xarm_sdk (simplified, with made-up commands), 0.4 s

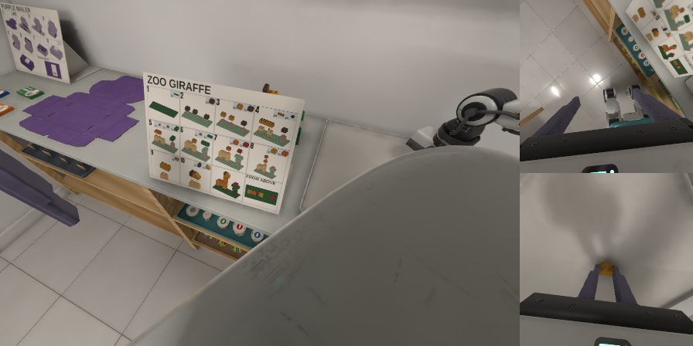R 133 -582 27, 0 0 -100, -97 23 0, 30. L 346 138 295, 0 0 -100, 0 -100 0, 128. Base. Head -37 52. Camera 130 -46 498, 49 -37 -78, -60 -80 0
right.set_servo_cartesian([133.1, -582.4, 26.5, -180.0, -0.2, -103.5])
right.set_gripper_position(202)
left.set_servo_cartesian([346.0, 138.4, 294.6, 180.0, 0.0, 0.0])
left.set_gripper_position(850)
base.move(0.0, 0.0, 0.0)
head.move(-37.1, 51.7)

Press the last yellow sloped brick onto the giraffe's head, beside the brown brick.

right.set_servo_cartesian([157.7, -574.6, 56.6, -180.0, -0.2, -95.9])
right.set_gripper_position(135)
head.move(-37.1, 51.6)
